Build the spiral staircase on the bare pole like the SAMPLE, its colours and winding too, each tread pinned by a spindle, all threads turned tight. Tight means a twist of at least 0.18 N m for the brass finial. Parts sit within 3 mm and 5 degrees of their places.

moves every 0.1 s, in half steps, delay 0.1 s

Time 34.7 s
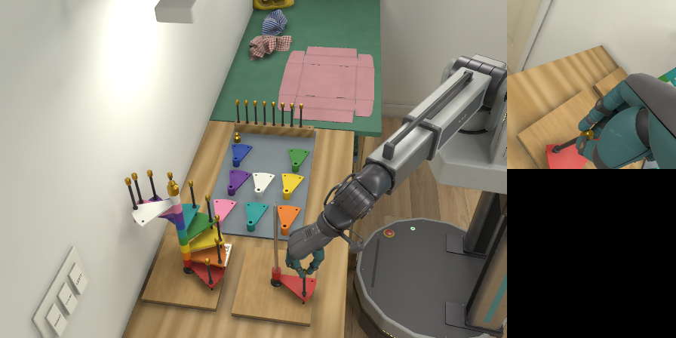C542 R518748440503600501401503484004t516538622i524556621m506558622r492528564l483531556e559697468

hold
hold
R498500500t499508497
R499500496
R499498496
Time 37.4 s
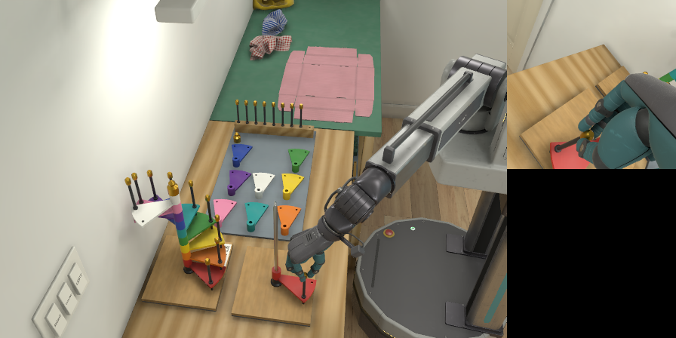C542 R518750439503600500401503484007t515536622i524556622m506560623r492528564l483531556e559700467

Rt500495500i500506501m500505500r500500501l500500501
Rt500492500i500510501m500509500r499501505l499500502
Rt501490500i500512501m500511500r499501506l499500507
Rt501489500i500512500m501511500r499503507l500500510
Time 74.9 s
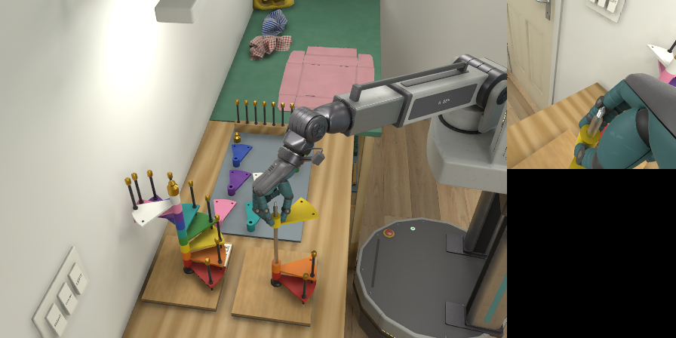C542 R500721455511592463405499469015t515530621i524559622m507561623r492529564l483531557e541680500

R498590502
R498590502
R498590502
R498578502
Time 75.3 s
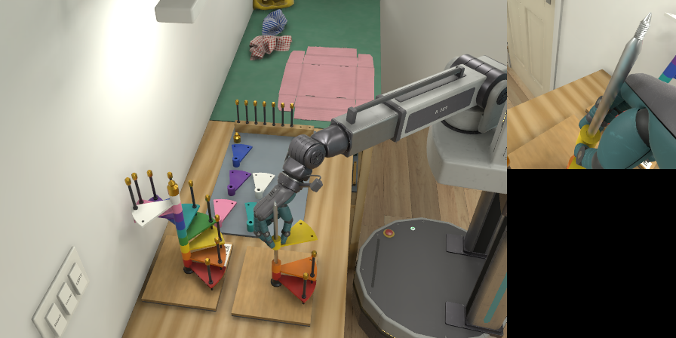C542 R500738455511592463405499469015t515530621i523559622m506561623r492529564l483531557e541697500

R498558502498500500500
R498534502
R498514502
R498502502
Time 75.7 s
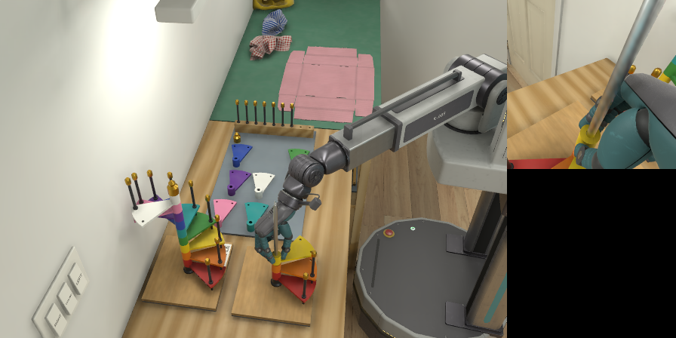C542 R500754455511592462405499469015t515529621i523559622m506561623r492529564l483531557e541708501

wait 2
R498498502t500508498i500499500m500494498r500500499
Rt499500500i500501500m500501500r500500501l500500501
R498498502t500499500r499500500l499500500
Rr500500499l500500499
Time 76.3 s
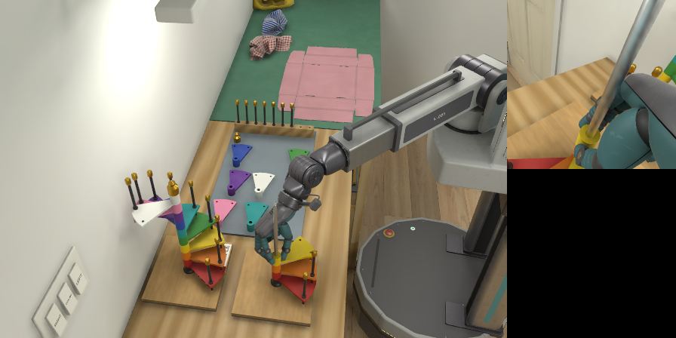C542 R500754455511592463405499469018t515528622i524560622m507562623r492528565l483531557e541708501

Rt500499500i500501500m500501500r500500499l501500500
Ri500502500l501500500
Rt500495500i500505501m500505500r500500501l501500501
Rt500493500i500509501m500510500r500501505l500499505
Rt500495500i500509501r500501505l500501509
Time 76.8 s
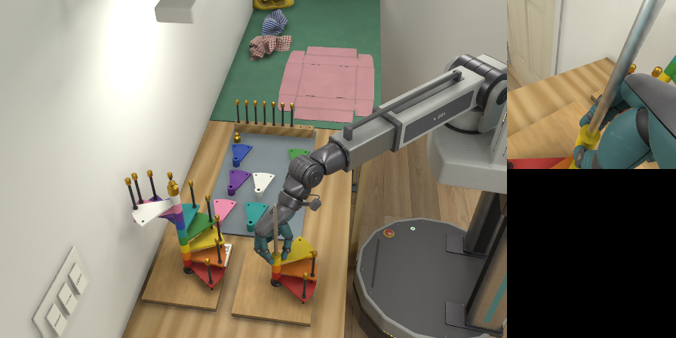C542 R500754455511592463405499469022t515526622i524562622m507564623r492528565l483531557e541708501

Rt500499500i500507500l500501506
Ri500504500r499502507l500501504
R499496504r499502507l500500505
R494486518l500500505
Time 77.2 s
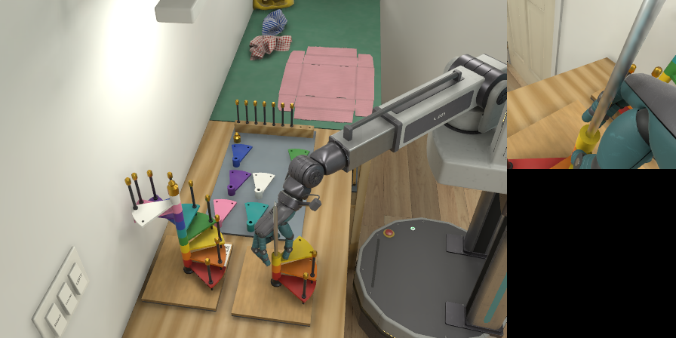C542 R500754455511592463405499469036t515522622i524572623m507573623r492530572l482531564e541708501

R490476535500504500500i500501500r500501503l500501505
R487468550502516500500
R490466564502530500500
R493466576502536500500
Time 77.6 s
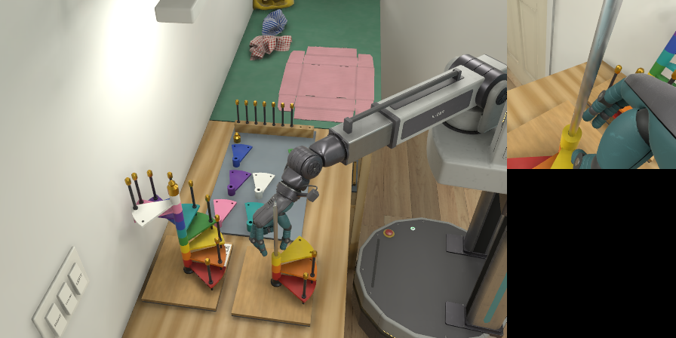C542 R498750462509592463403499474036t515522622i524573623m507573623r491532578l482532569e541704505

R495470587504538499500
R499474597506538499500
R501478602506538499500
R504480606506538499500
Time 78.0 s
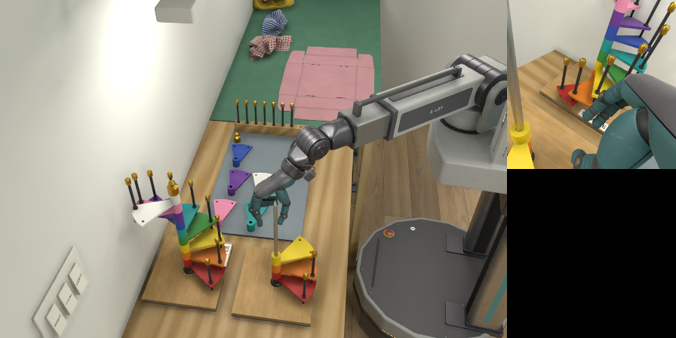C542 R497743480499593464400500502036t515522622i524573623m507573623r491532578l482532570e547698514

R504480610508536498500
R506482609510536498500
R506484609511536495500
R506486609511534495500
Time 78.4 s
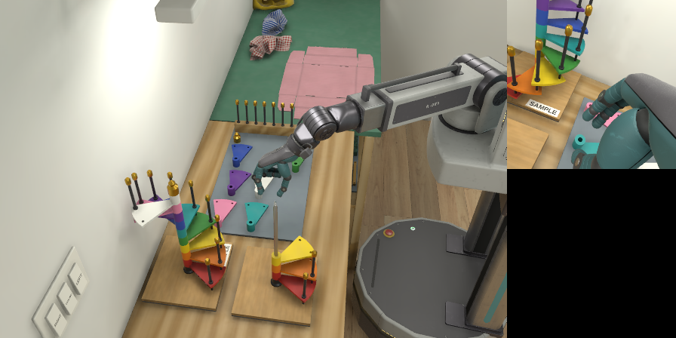C542 R498739503491595470404500528036t515522622i524573623m507573623r491532578l482532570e553694525

R506488609511534493500
R508488609511534493500
R509488611511534493500
R509490611512532491500
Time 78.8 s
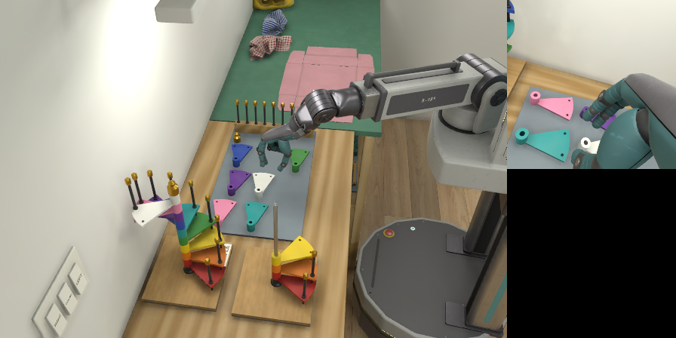C542 R500736526488597479414501552036t515522622i524573623m507573623r491532578l482532570e555691535

R511490610512532489500
R512492608510532490500
R513494610510532491500
R515496609508532490500
